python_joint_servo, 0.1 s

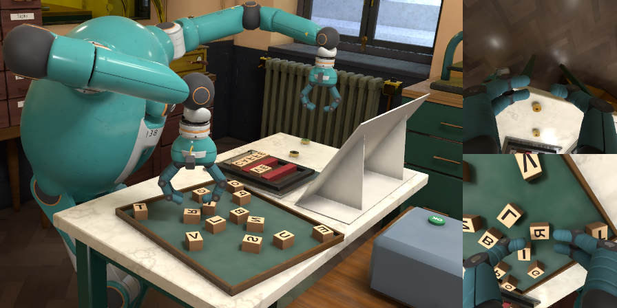R joints 109 107 -93 123 -80 75 21, 389 -388 51, 0 1 -100, -96 -28 -1, 38, tips 0 -28 130, 12 26 131, -12 27 131. L joints 115 79 -95 84 -74 81 19, 557 366 80, 0 0 -100, 99 -13 -1, 28, tips 0 23 130, 12 -22 131, -12 -22 131. Torso joints 416. Base. Camera 705 -1323 523, -23 91 -34, 96 27 6
right.servo_j([1.898, 1.874, -1.626, 2.148, -1.402, 1.304, 0.363])
right.gripper.move(0.038)
right.move_thumb(0.000, -0.028, 0.130)
right.move_index(0.012, 0.026, 0.131)
right.move_middle(-0.012, 0.027, 0.131)
left.servo_j([2.013, 1.386, -1.663, 1.461, -1.287, 1.421, 0.332])
left.gripper.move(0.028)
left.move_thumb(0.000, 0.023, 0.130)
left.move_index(0.012, -0.022, 0.131)
left.move_middle(-0.012, -0.022, 0.131)
torso.move(0.416)
base.move(0.000, 0.000, 0.000)

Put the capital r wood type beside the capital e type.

right.servo_j([1.898, 1.871, -1.625, 2.149, -1.409, 1.309, 0.374])
right.move_index(0.012, 0.027, 0.131)
left.move_thumb(0.000, 0.024, 0.130)
